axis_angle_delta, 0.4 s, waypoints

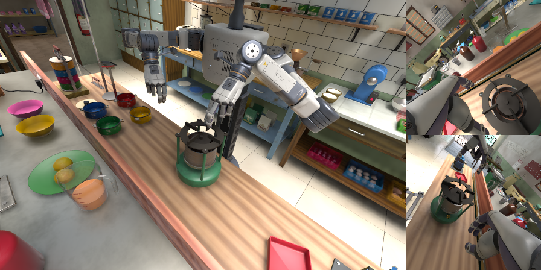R 476 -78 293, 0 0 -100, 50 86 0, 22, tips 15 28 125, 24 66 126, 6 65 126, -10 40 66, -21 39 59. L 476 218 337, 1 0 -100, -100 1 -1, 96, tips 15 11 123, 24 -103 125, 7 -105 125, -10 -40 66, -21 -39 59. Base. Camera 948 474 688, -65 -42 -64, -60 79 9

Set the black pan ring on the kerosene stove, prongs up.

right position: 0.0 -0.1 0.0; gripper: 2.3; thumb: 0.0 0.0 0.0; index: 0.0 0.0 0.0; middle: 0.0 0.0 0.0; ring: 0.0 0.0 0.0; little: 0.0 0.0 0.0
left position: -2.3 2.3 1.1; rotation: 0.17 0.96 -0.24 0.3; thumb: 0.0 0.1 -0.1; index: 0.0 -0.2 -0.1; middle: 0.0 -0.1 0.0; ring: 0.0 0.0 0.0; little: 0.0 0.0 -0.1
base: 0.0 0.0 0.0
